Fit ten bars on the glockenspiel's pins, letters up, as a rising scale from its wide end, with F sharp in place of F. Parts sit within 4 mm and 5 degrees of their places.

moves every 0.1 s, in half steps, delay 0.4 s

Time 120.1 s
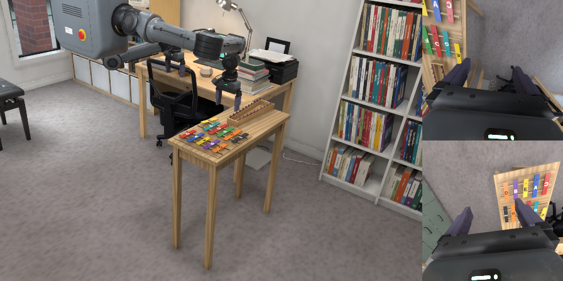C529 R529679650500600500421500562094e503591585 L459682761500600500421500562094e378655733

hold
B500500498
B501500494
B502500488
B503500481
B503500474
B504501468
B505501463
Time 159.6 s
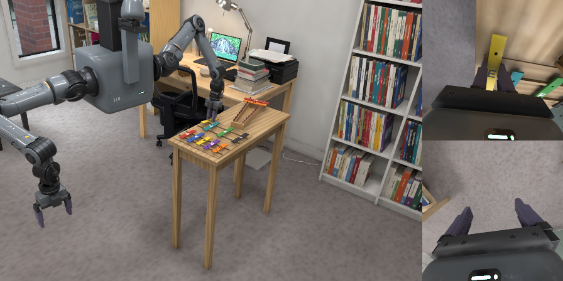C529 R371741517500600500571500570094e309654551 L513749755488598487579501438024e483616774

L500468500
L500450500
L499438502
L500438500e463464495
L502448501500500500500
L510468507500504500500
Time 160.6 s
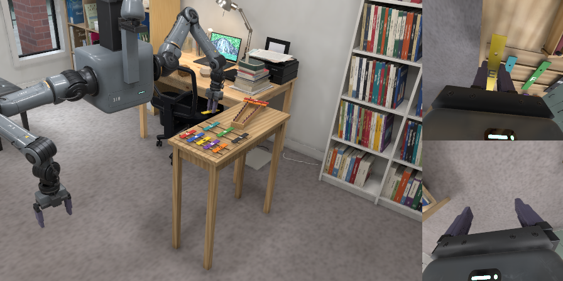C529 R371741517500600500571500570094e309653551 L513733755489598487579501438024e473605773

L590502563502550494500
L594502565503550493500
L594500565503552493500
L595500563503552493500
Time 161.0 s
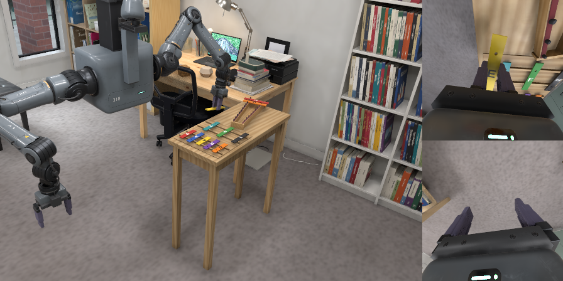C529 R370741517500600500571500570094e309653551 L522731761488599491566501425024e479605771

L597500564501552492500
L596500565501552492500
L594500565501552492500
L593500562499550491500
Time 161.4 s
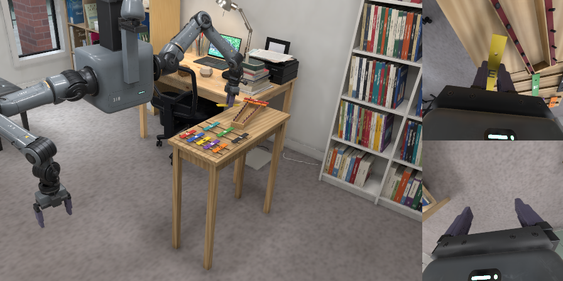C529 R370741517500600500571500570094e309653551 L542731776490599497533500405024e493610766

L589500556499546491500
L572506546501538494500
L553514534500530496500
L532522522500518496500
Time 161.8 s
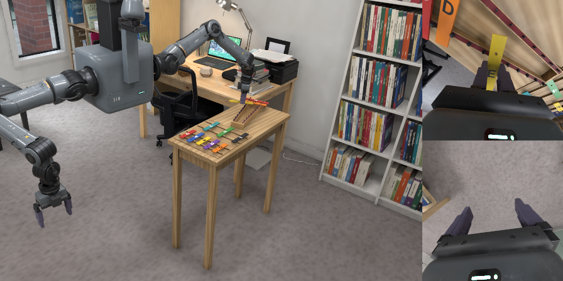C529 R371741517500600500571500570094e309653551 L564731790494600500493500400024e507619761

L517524512501508498500
L508518506
L504510502
hold
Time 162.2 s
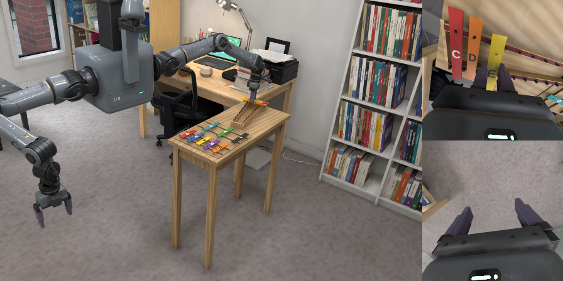C529 R371741517500600500571500570094e309653551 L579733800499600500464500407024e517634756

L500502500
hold
hold
hold
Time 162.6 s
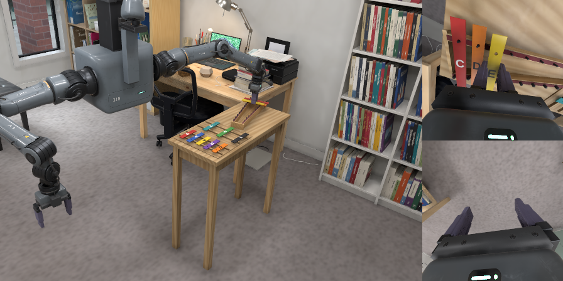C529 R371741517500600500571500571094e309653551 L581737802500600500461500408024e518640755

hold
L502502501
L502506501501500503500
L500510500
L498510499
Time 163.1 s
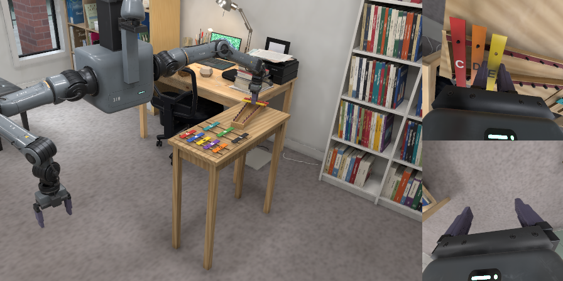C529 R371741517500600500571500570094e309653551 L581737802500600500461500408024e518640755

L500510500
L500510500
L500508500
L500508500
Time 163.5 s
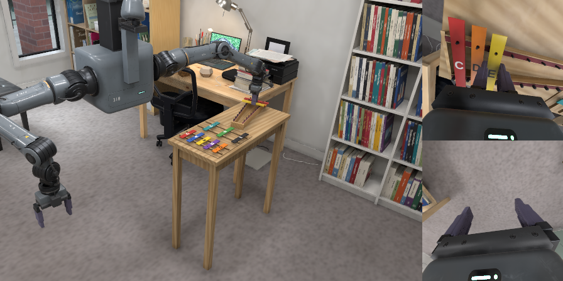C529 R371741517500600500571500570094e309653551 L582738802498600501461500408024e519642755

L502508501
hold
L500502500
hold
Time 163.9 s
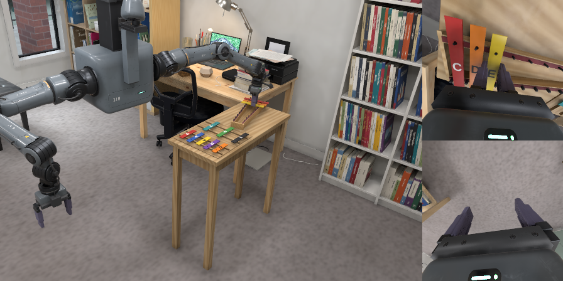C529 R371741517500600500571500570094e309653551 L581741802498600501461500408024e519643755

hold
L498502499500500500510
L498502499500500500504
L498498499
L498486499
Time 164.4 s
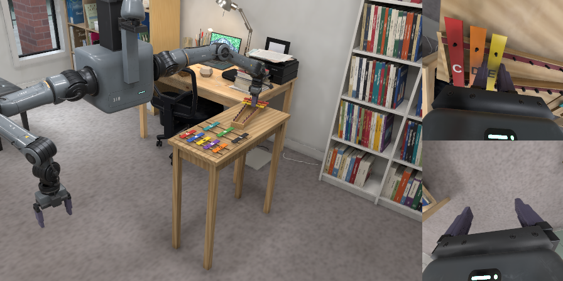C529 R371741517500600500571500570094e309653551 L582741802499600501461500408024e519644755

L499470497500502500500
L502456496500504500500
L496454483500510500512
L488464462499520502500
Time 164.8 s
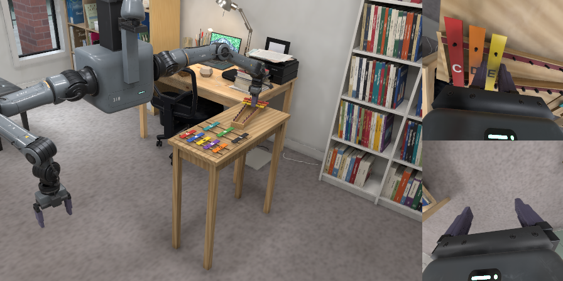C529 R370741517500600500571500570094e309653551 L582741802499600500461500408033e519644755

L479476437499532502500
L471490411500548500500
L467496394500556500500e479424489
L466500387500560500500
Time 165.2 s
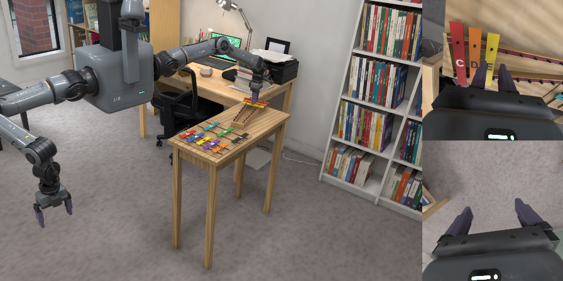C529 R371741518500600500571500570094e309653551 L581732799499600501455500411028e518636755

L466500383497562501500
L466500383499562502500
L466500383499562502500
L466500383497560501500
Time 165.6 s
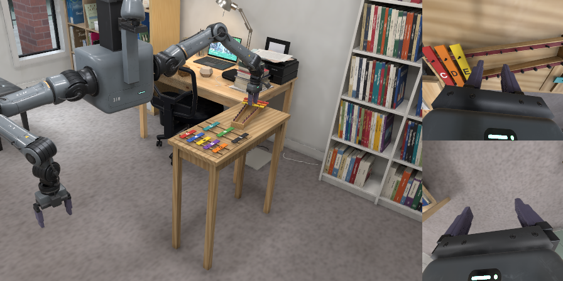C529 R370741517500600500571500570094e309653551 L575730779500600501426501433040e513619754

L467500385497560501500
L467500385498562499500
L467500385500562500500
L467500384499560502500
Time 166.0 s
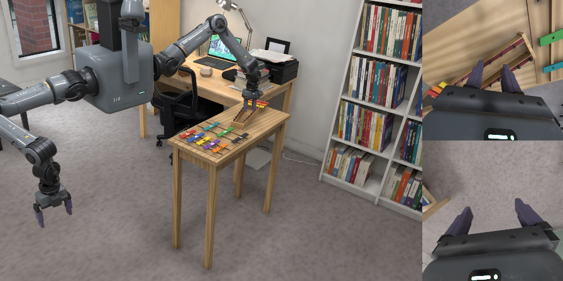C529 R371741517500600500571500570094e309654551 L568730753500600501403500475040e512607746

L468502388499558502500
L469506400499552502500
L476514420497544501500
L483524443498532499500
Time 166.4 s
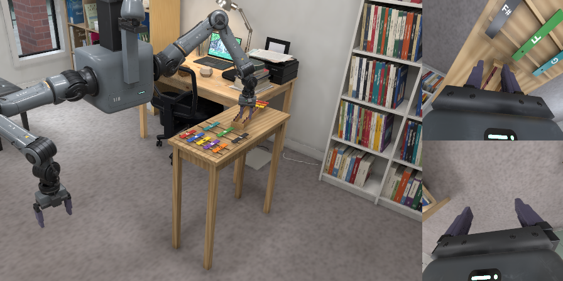C529 R370741517500600500571500570094e309653551 L561730727500600501403500523040e513600737

L489528465500518500500
L494526484500508500500
L500518496
hold
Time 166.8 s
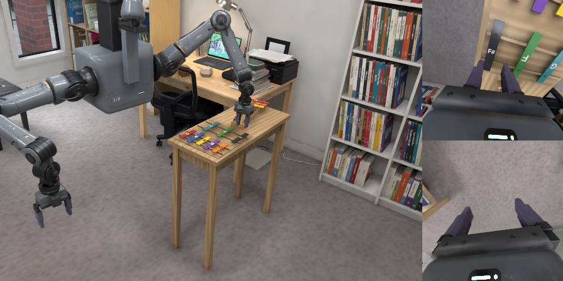C529 R370741517500600500571500570094e309653551 L555732707500600500418500557040e516598727

hold
hold
hold
L500516500
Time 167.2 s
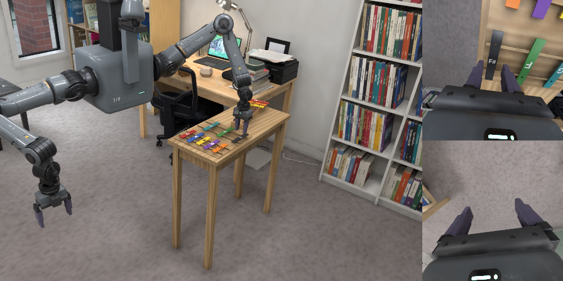C529 R370741517500600500571500571094e309654551 L554737704500600500421500562040e520602725

L500534500
L500544500
L500544500
L500532500
L500518500500502500474
